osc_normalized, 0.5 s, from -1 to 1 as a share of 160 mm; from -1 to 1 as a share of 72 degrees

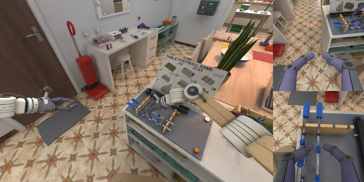R 522 -23 83, 29 48 -83, 86 -51 0, 19, tips 0 -18 146, 0 18 146. L 407 382 208, 63 -44 -64, -57 -82 0, 17, tips 0 17 146, 0 -17 146. Base. Head 7 45. Camera 100 12 651, 70 9 -71, 12 -99 0

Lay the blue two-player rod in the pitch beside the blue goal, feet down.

[0.000, 0.003, -0.090, 0.000, 0.000, 0.000, 0.70, 0.000, 0.000, 0.000, 0.000, 0.000, 0.000, 0.000, 0.000, 0.000, 0.000, 0.000, 0.000, 0.72, 0.000, 0.000, 0.000, 0.000, 0.000, 0.000, 0.000, 0.000, 0.000, 0.000, 0.000]
